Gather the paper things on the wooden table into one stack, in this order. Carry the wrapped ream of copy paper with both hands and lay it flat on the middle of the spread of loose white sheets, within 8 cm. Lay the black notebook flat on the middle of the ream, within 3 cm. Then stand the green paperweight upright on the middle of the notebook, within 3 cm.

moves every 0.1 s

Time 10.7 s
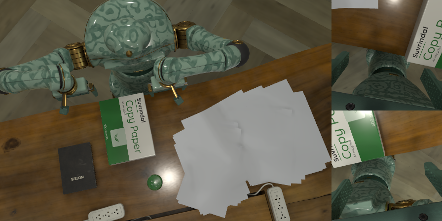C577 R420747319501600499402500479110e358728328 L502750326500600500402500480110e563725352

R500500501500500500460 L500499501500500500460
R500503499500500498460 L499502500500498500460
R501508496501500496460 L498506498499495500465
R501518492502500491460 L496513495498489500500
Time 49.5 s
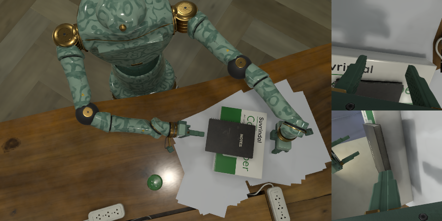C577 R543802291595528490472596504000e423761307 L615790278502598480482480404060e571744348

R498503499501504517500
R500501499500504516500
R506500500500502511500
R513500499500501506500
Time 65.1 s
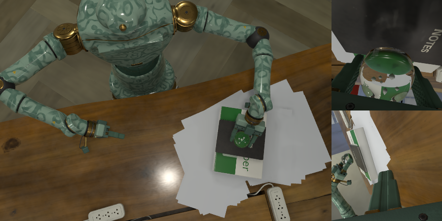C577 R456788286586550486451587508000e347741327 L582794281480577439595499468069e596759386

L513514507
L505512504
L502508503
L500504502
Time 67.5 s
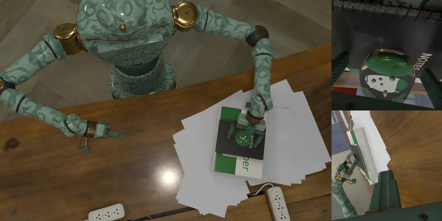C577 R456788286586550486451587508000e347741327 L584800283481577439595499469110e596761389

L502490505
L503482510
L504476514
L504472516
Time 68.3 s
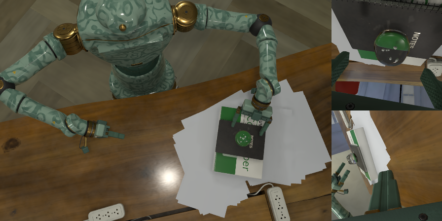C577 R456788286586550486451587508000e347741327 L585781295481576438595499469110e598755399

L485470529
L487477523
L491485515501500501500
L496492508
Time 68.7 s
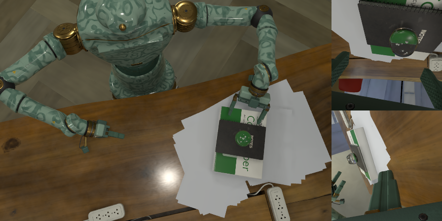C577 R456788287586550486451587508000e347741327 L580772304481577439595499469110e598752406

hold
hold
hold
hold
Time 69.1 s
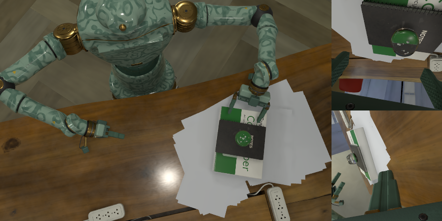C577 R456788286586550486451587508000e347741327 L580771305480577439595500469110e598752407

hold
L500500500
hold
hold
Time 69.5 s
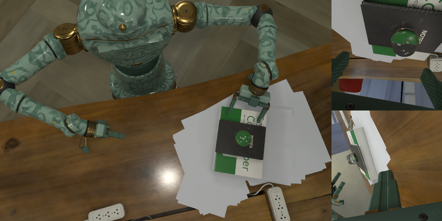C577 R456788286586550486451587508000e347741327 L580771305480577439595500469110e598752406

hold
hold
hold
hold
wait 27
done
